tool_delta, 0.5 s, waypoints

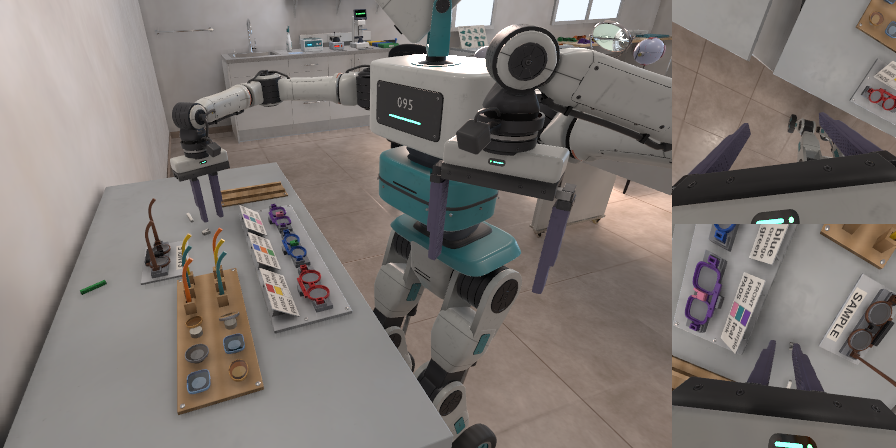R -343 479 944, 2 100 0, -80 2 -60, 31. L 190 314 449, 0 100 0, -81 0 58, 128. Base. Camera 534, -2 48 88, 100 3 0

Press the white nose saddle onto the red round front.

R490522512499499499500 L500500500500500500500 B500500500
